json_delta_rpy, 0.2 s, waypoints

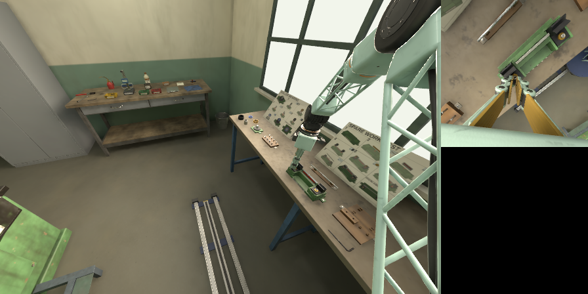R 828 173 77, 0 0 -100, -100 3 0, 8. Base. Camera 55 252 728, 68 38 -63, 49 -87 0

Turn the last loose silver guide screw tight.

{"arm": {"position": {"x": -5.1, "y": -1.1, "z": 1.0}, "rotation": {"roll": 0.1, "pitch": -0.1, "yaw": 24.5}, "grip": 0.07}, "base": {"forward": -0.2, "left": -0.2, "turn_left": 0.0}}
